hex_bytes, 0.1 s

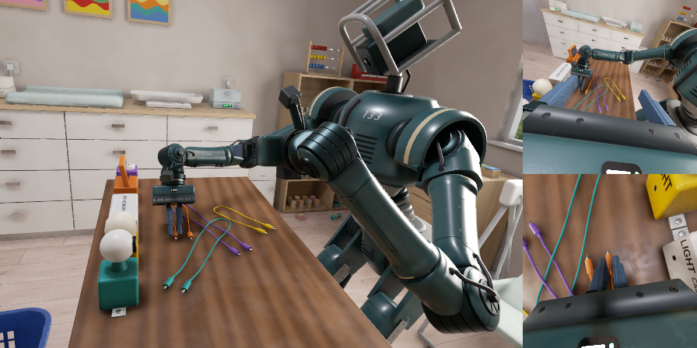R -190 455 821, 17 84 -51, -95 1 -31, 11. L 27 161 623, -33 27 91, 94 1 34, 110. Base. Camera 476, 3 32 95, 100 -9 0

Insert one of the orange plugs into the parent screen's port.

8217FF7777A37FF892FFF800800800800800800000800800800
